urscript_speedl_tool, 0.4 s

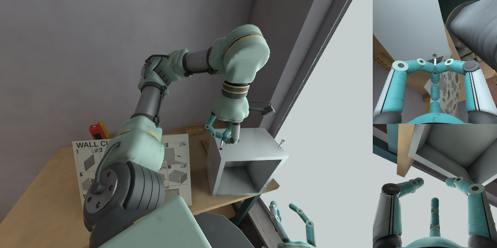R 330 494 176, 14 -5 99, 0 -100 -5, 50, tips 0 -33 147, 28 16 147, -28 16 146. L 116 270 293, 0 100 1, 23 1 -97, 2, tips 0 9 131, 7 -4 131, -9 -4 131. Base. Head 57 36. Camera 1378, 0 59 81, 100 0 0

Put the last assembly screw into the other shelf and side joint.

speedl(in_tool([0.000, 0.000, 0.000, 0.00, 0.00, 0.00]), a=5) # right
rq_move(166) # right
set_thumb([0.000, 0.000, 0.000]) # right
set_index([0.000, 0.000, 0.000]) # right
set_middle([0.000, 0.000, 0.000]) # right
speedl(in_tool([0.002, 0.000, 0.016, 0.03, -0.02, 0.00]), a=5) # left
rq_move(255) # left
set_thumb([0.000, 0.000, 0.000]) # left
set_index([0.000, 0.000, 0.000]) # left
set_middle([0.000, 0.000, 0.000]) # left
set_base([0.000, 0.000, 0.000])
set_head([0.00, 0.00])
